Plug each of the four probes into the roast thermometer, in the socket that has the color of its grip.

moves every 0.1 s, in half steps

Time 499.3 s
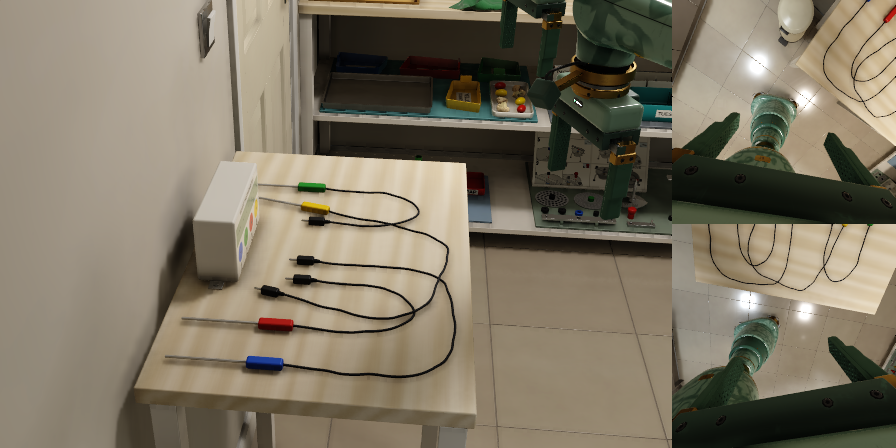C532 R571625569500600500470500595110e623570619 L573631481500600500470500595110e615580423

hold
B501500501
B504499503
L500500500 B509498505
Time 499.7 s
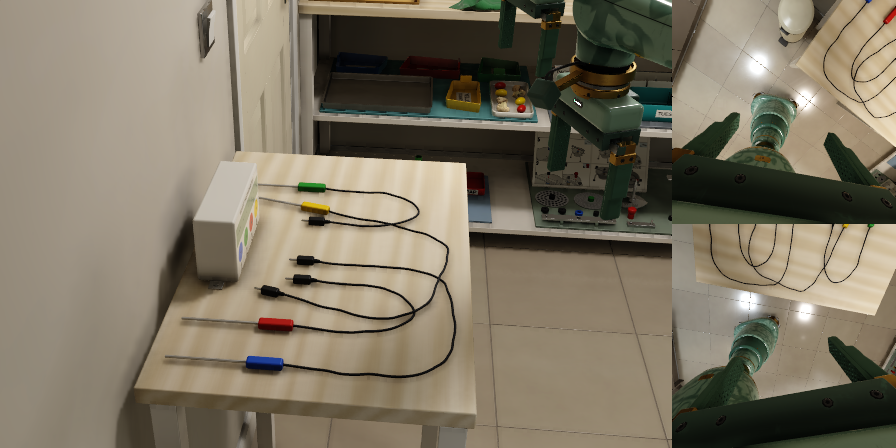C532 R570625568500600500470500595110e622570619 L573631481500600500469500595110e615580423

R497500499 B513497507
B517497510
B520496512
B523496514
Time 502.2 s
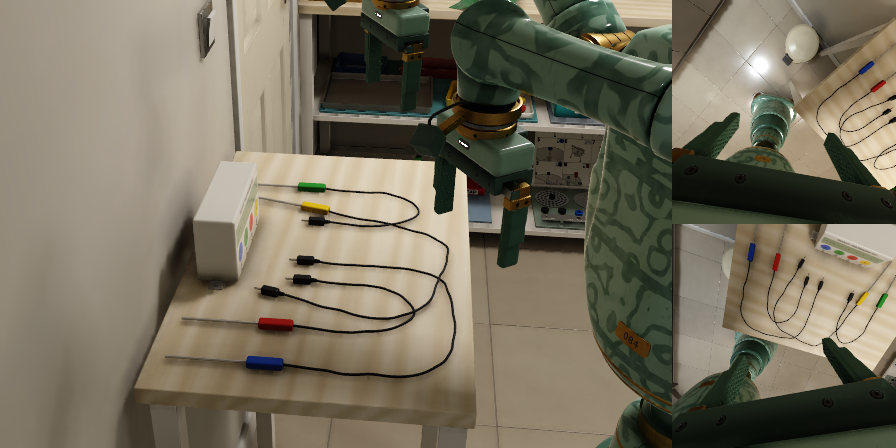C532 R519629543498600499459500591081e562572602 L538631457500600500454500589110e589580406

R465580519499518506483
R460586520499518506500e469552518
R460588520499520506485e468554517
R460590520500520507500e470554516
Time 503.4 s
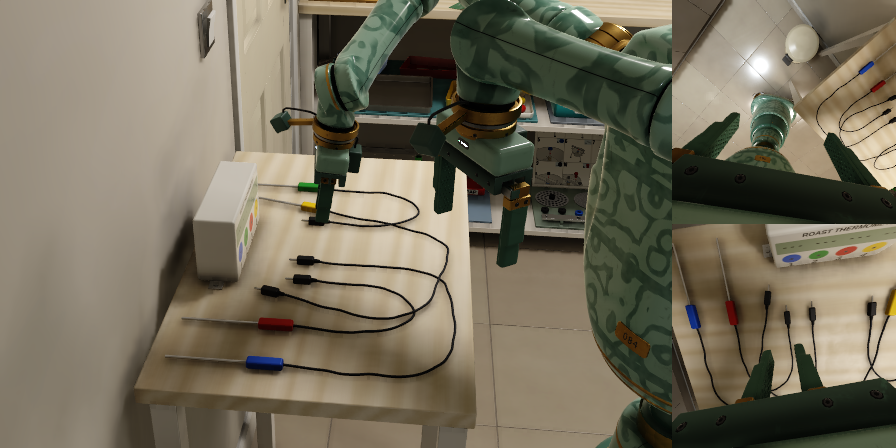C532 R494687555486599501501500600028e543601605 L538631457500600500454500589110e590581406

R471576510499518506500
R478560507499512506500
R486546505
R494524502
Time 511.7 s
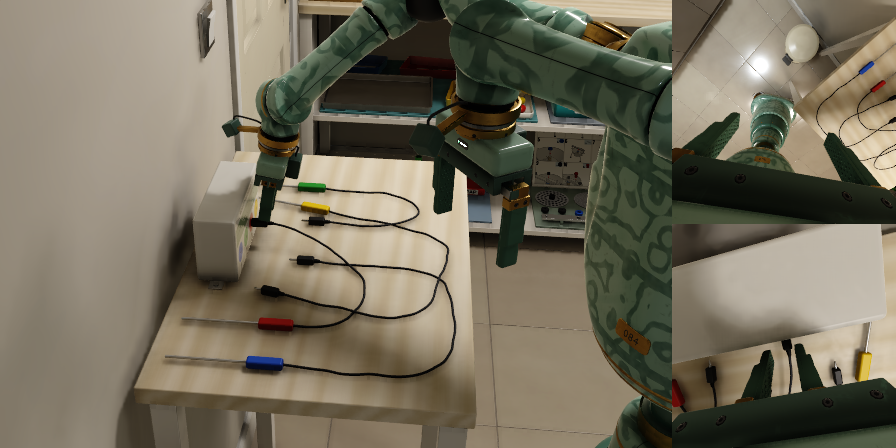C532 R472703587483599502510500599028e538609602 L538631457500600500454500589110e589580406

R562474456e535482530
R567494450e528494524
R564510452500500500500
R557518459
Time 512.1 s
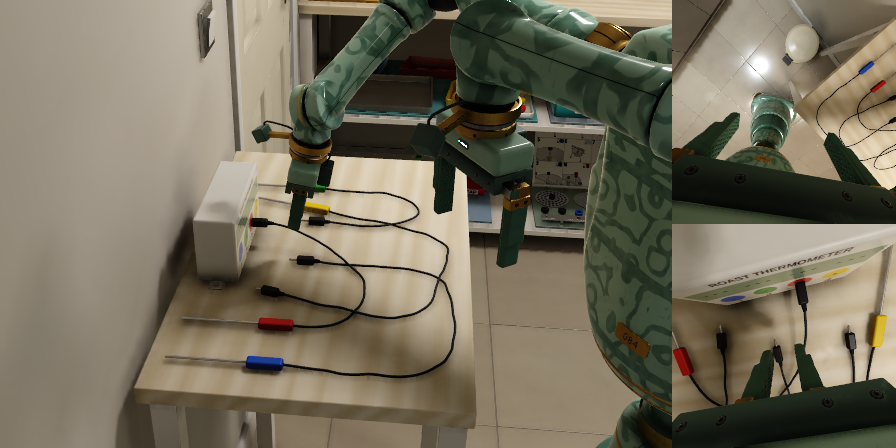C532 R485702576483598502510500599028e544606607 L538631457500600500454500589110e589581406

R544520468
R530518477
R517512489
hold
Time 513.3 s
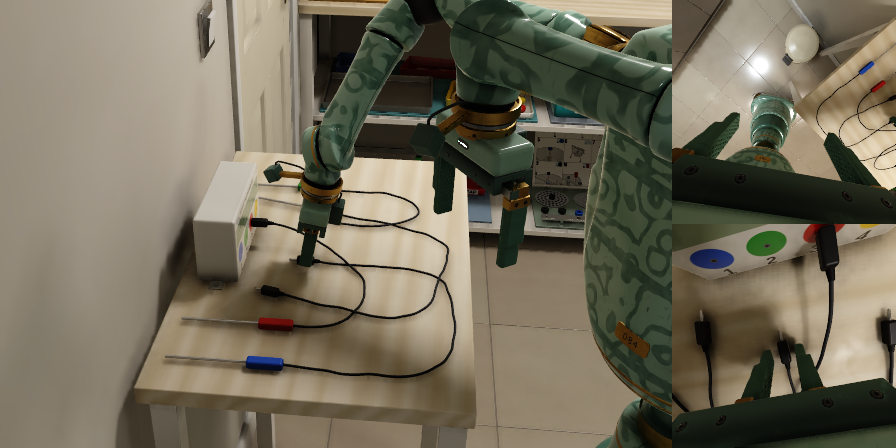C532 R488718572483599502510500599028e537610601 L538631457500600500454500589110e589580406

R497512499
R500504500
hold
R503498501500502500472
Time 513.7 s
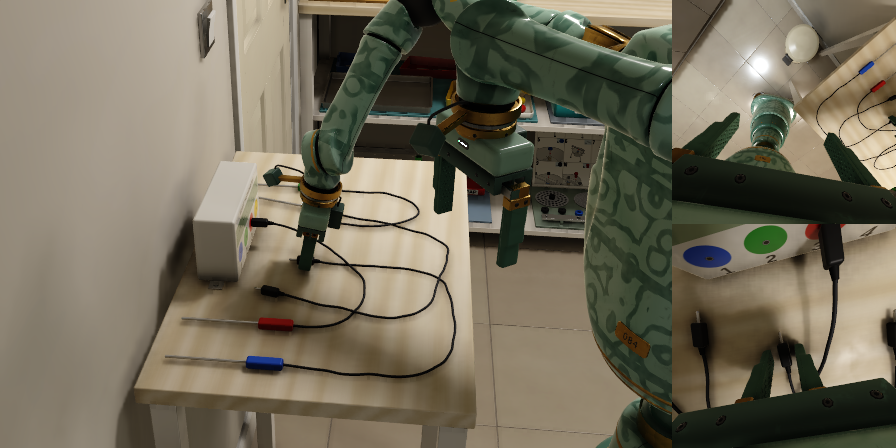C532 R488719572483599502511500599028e536610600 L538631457500600500454500589110e589580406

hold
R500500500
R500500500
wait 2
R499478498
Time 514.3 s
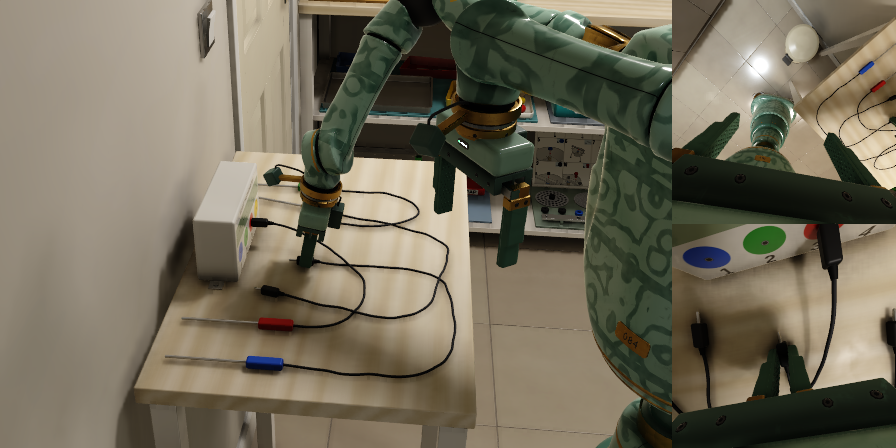C532 R488719572483599502511500599012e536610600 L538631457500600500454500589110e589581406

R494456494
R476450482
R454454471
R439474466
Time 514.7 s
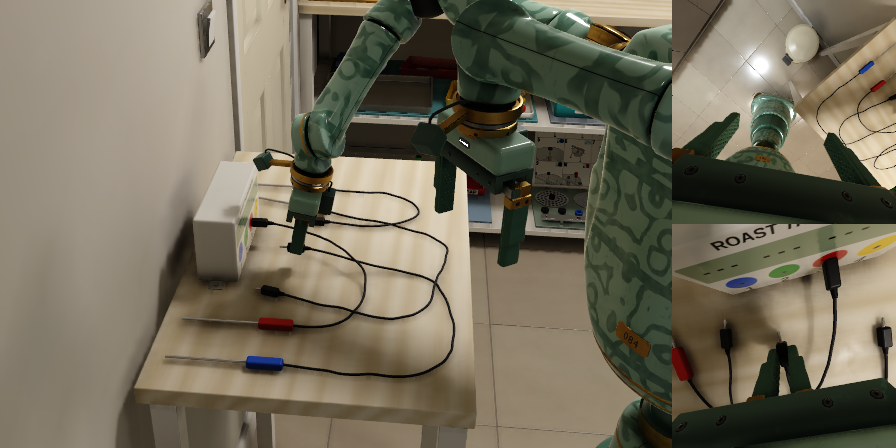C532 R483710569483599502511500599012e535606598 L538631457500600500454500589110e590580406

R435496471
R444506482500498500500
R462506494
R480504499
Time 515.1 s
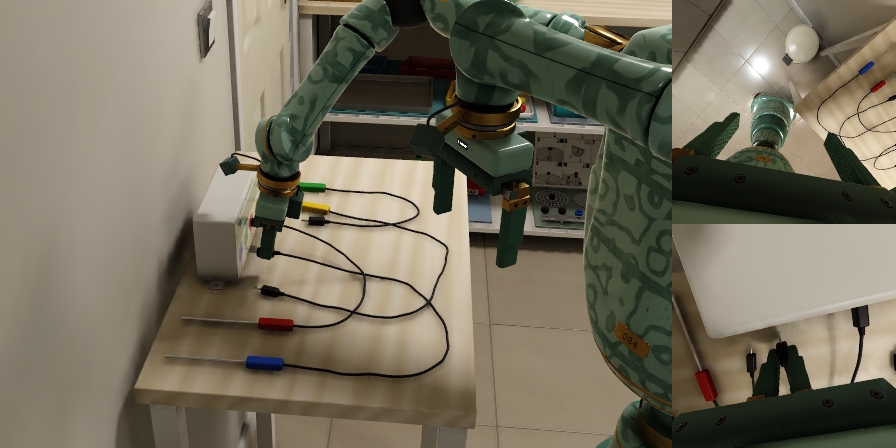C532 R471710565484599502511500599012e528607589 L538631457500600500454500589110e589580406

hold
R500498500
hold
hold
R498498501501500502500
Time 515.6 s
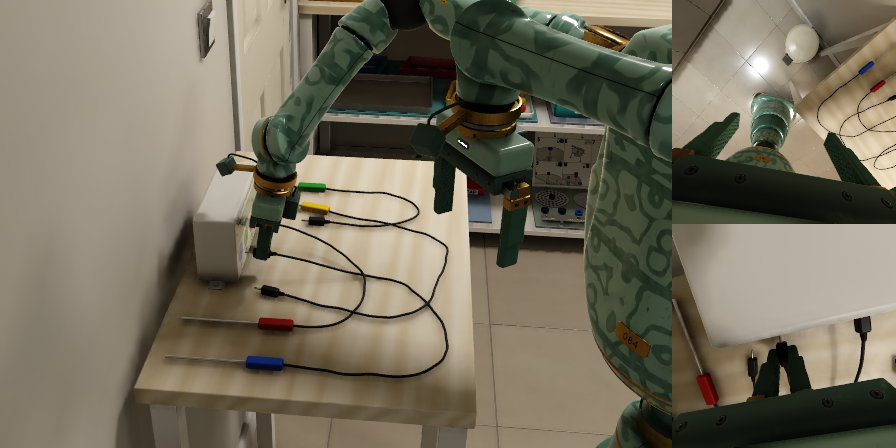C532 R470710565484599502511500599012e527608588 L538631457500600500454500589110e589581406

R494498502499500503500
R491500501499500503500
R489500502
R488498501
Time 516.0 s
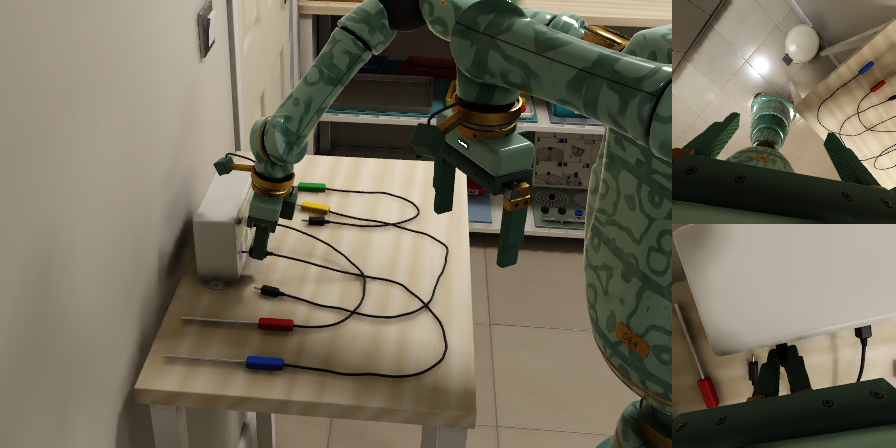C532 R468710565482598502511500599012e527608588 L538631457500600500454500589110e589581406

R490498499
R488498501
R486498500
R484498501
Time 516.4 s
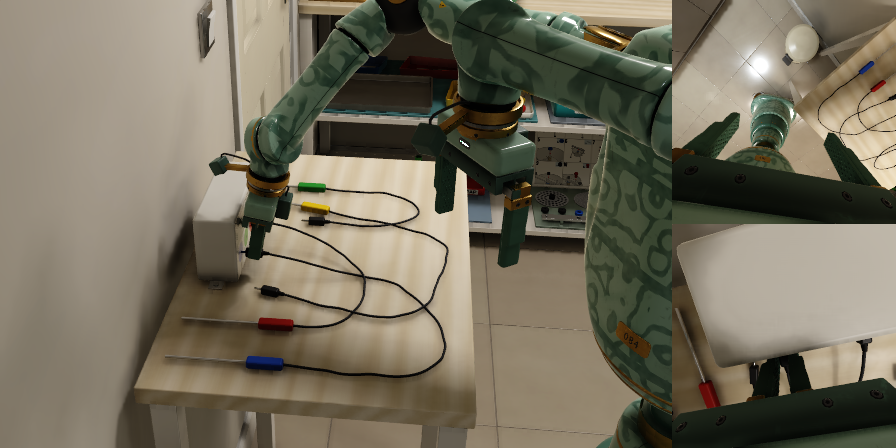C532 R467710565483598502511500599012e526609586 L538631457500600500454500589110e590581406

R484498501e495498489
R481498501e493498486
R477498501e491500487
R477498501
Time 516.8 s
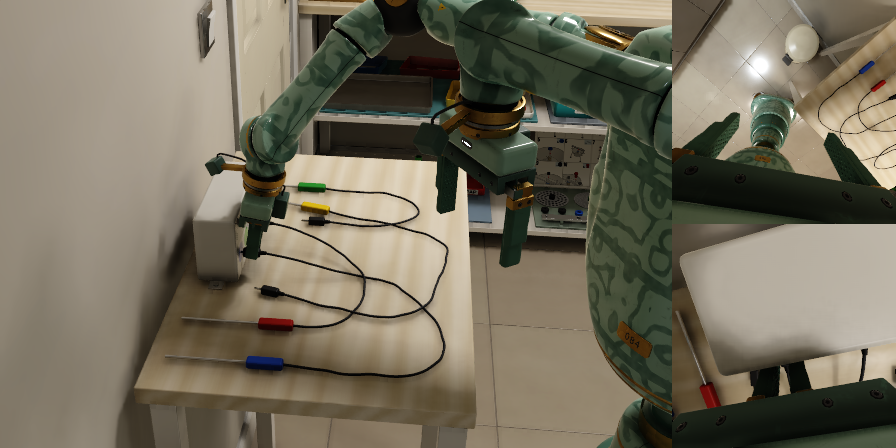C532 R466710565484599502511500599012e525609584 L539631457500600500454500589110e590581406

hold
hold
hold
R493498500
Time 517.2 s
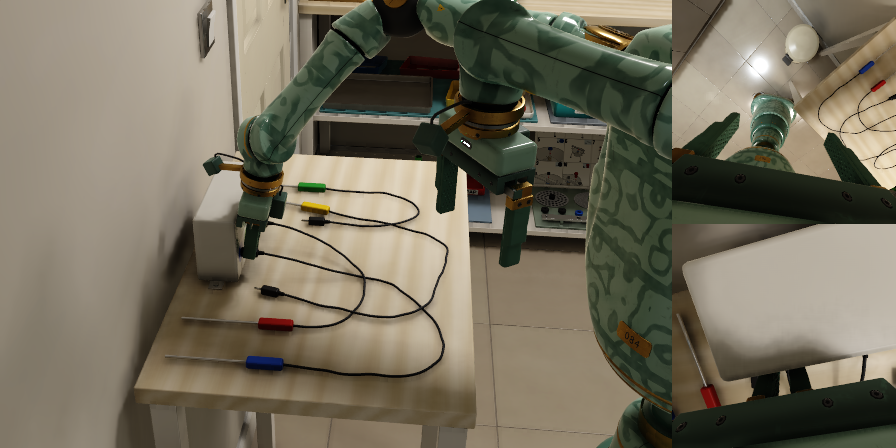C532 R465710565484599502511500599012e525609584 L538631457500600500454500589110e589580406

R502498499
R504498499
hold
hold
R502498499500500500516
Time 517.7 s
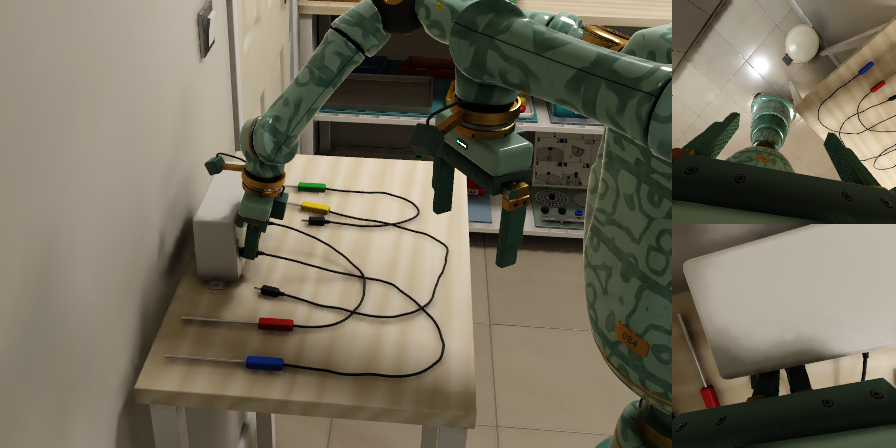C532 R465710565482598502511500599012e525608585 L538631457500600500454500589110e589580406

R500498500
hold
R500498500
hold
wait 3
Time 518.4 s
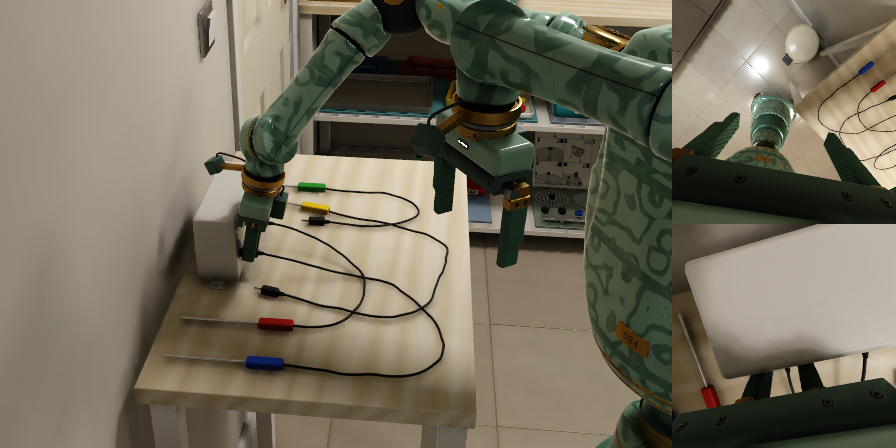C532 R465710565482598502511500599028e525608585 L538631457500600500454500589110e589580406

R506480498
R512460492
R524454472500508500500
R537460451500518500500
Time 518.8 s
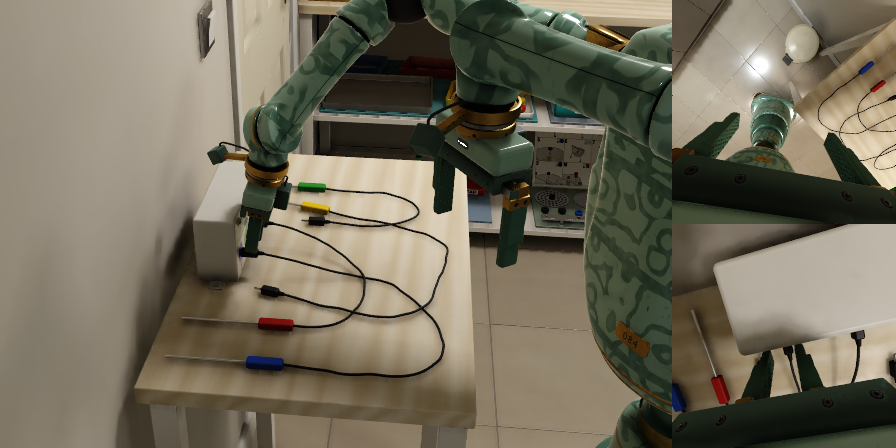C532 R467704563482598502513500599028e527603586 L538631457500600500454500589110e589580406

R540484442500522500500
R539508443499520498500
R532522454499520498500
R522524468499520498500
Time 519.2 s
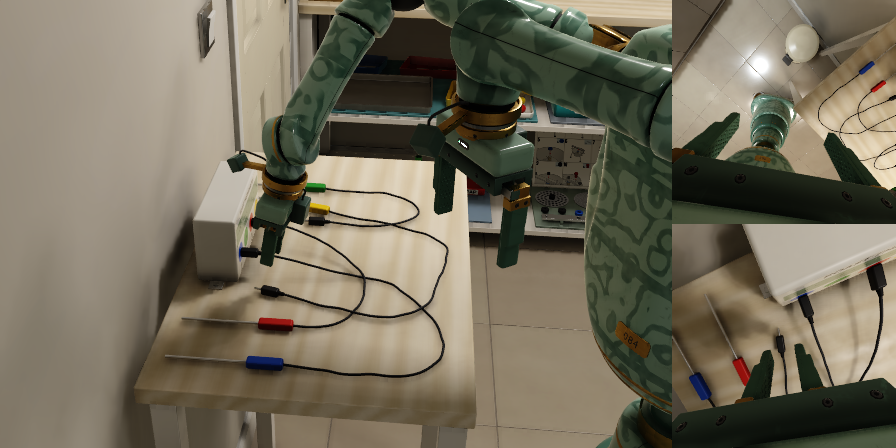C532 R475704551483598505528500596028e525597578 L538631457500600500454500589110e589580406

R512514485
R506504494500504500500
hold
hold
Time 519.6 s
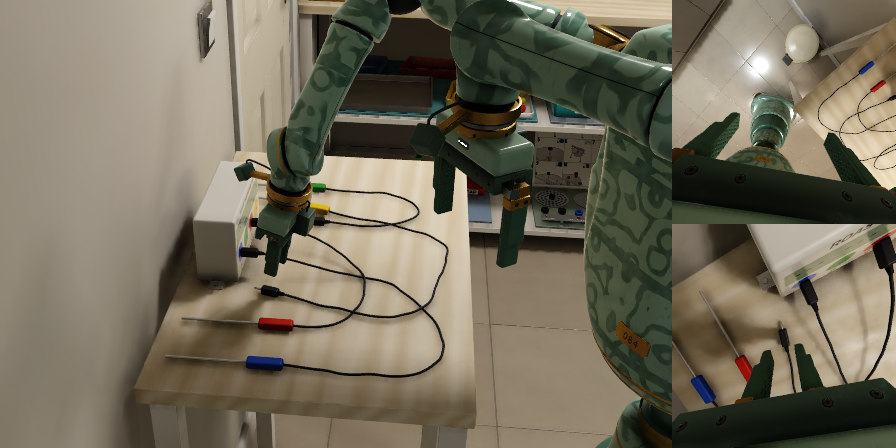C532 R477706549483598506534500594028e523597574 L538631457500600500454500589110e589580406

R497520502
R492540503
R492550503
R492546503500502500500
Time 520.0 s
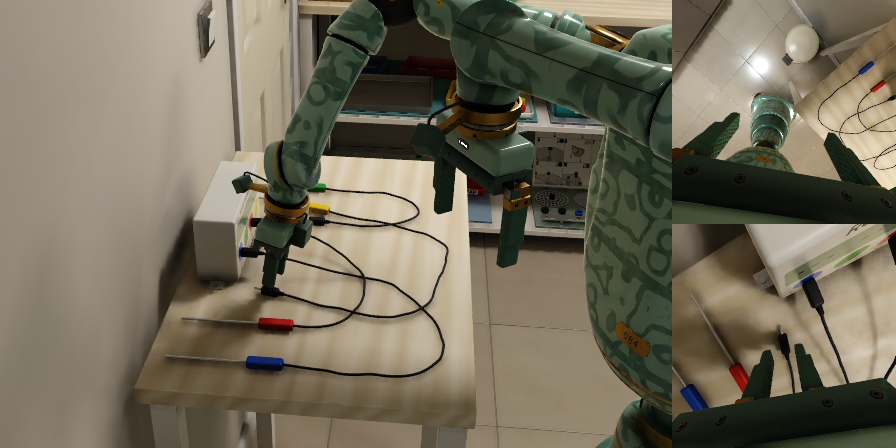C532 R475713549484598506534500594028e521602572 L538631457500600500454500589110e589580406

R494538502
R496526501
R498512501
hold
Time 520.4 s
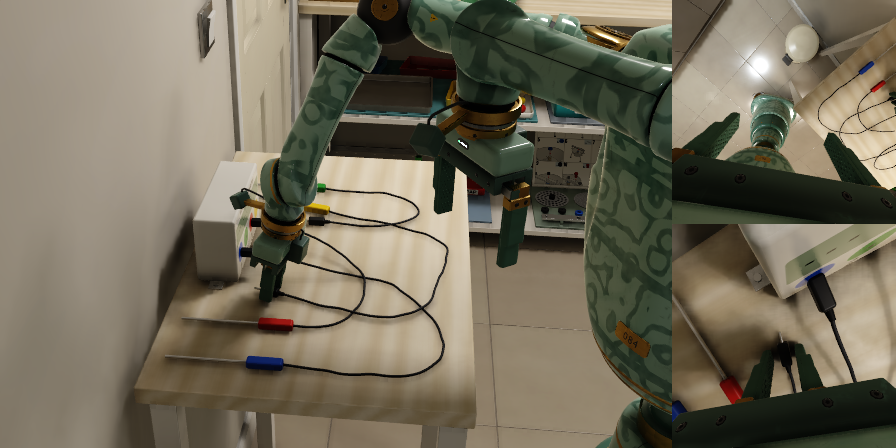C532 R474719550484598506535500594028e520607570 L538631457500600500454500589110e589580406

R503500501
R502500499500500500472
hold
hold
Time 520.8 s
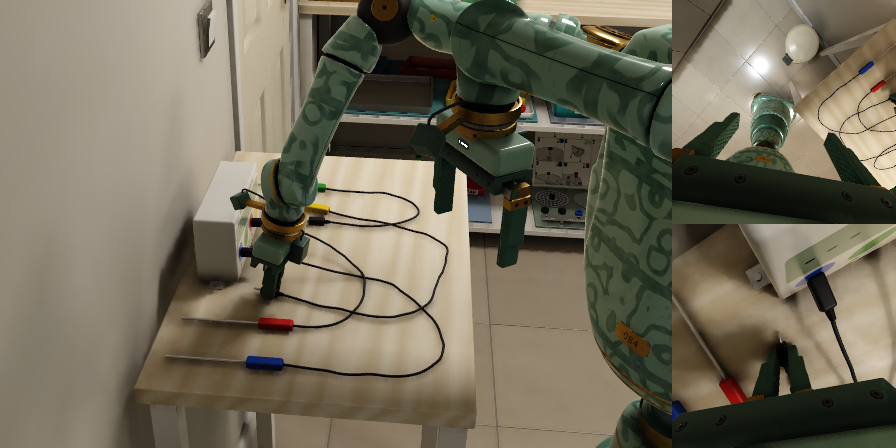C532 R474719549484598506535500594012e520607570 L538631457500600500454500589110e589580406

R501498502
hold
hold
hold
R501478502
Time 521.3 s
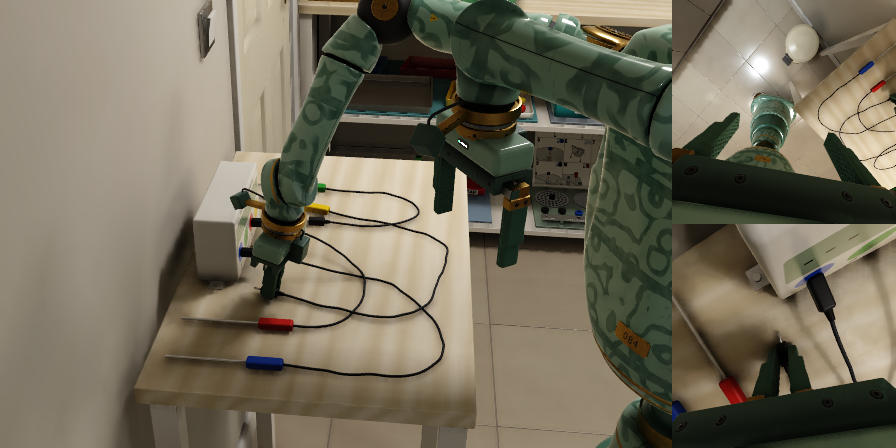C532 R474719550484598506535500594012e520607570 L538631457500600500454500589110e589580406

R500454507
R501434519500498500500
R502426535500496500500
R501440559500492500500
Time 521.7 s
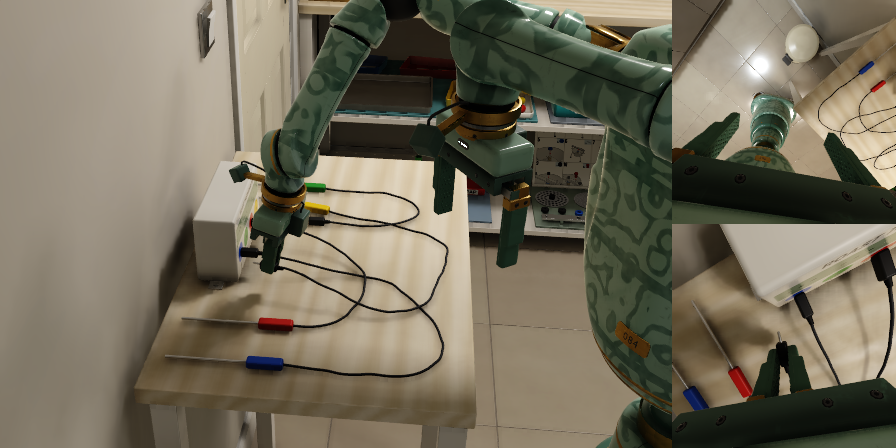C532 R474706554483598506533500594012e524599578 L538631457500600500454500589110e589580406

R499460578500490500500
R500478589502488499500
R501490591502488499500
R502498593500488500500
